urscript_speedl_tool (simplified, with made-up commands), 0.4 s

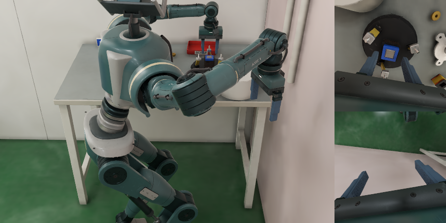R 275 662 971, 0 100 0, -29 0 96, 110. L 191 856 1742, 0 100 0, -100 0 6, 54. Base. Camera 977, -1 57 82, 100 2 0

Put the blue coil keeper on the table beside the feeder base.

right: speedl(in_tool([0.000, 0.000, 0.000, 0.00, 0.00, 0.00]), a=5)
right: rq_move(0)
left: speedl(in_tool([-0.003, -0.003, 0.061, 0.00, 0.00, 0.00]), a=5)
left: rq_move(129)
set_base([0.000, 0.000, 0.000])
